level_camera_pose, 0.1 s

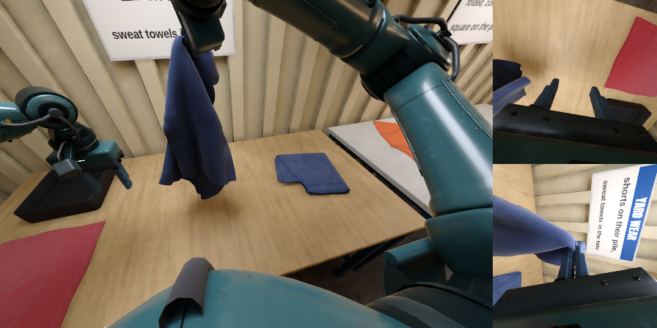R -113 28 411, -37 41 83, -35 -89 29, 4. L -346 327 277, 0 100 0, -97 -1 -25, 59. Base. Head -15 42. Camera 1406, 0 67 74, 100 0 0
R472507353463541583465411529004 L414582319500600500403499475059 B500500500 E500500

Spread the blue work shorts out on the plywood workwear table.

R472501352463536585468409525000
